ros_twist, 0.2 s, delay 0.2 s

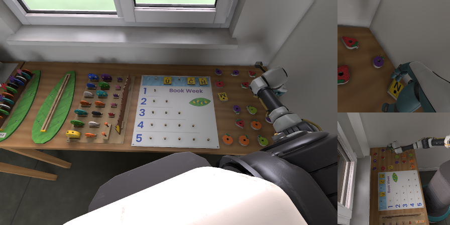R 331 -695 813, 0 1 -100, 7 -100 -1, 61, tips 15 9 124, 24 85 125, 7 85 125, -10 40 66, -21 39 60. Base. Camera 55 -31 1497, 46 -18 -87, -36 -93 0

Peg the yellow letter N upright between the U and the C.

twist: {linear: {x: -0.035, y: -0.039, z: -0.021}, angular: {x: -0.03, y: 0.01, z: -0.19}}
gripper: {position: 0.060}
thumb: {thumb_x: 0.000, thumb_y: 0.000, thumb_z: 0.000}
index: {index_x: 0.000, index_y: 0.000, index_z: 0.000}
middle: {middle_x: 0.000, middle_y: 0.000, middle_z: 0.000}
ring: {ring_x: 0.000, ring_y: 0.000, ring_z: 0.000}
little: {little_x: 0.000, little_y: 0.000, little_z: 0.000}
cmd_vel: {linear: {x: 0.000, y: 0.000}, angular: {z: 0.00}}
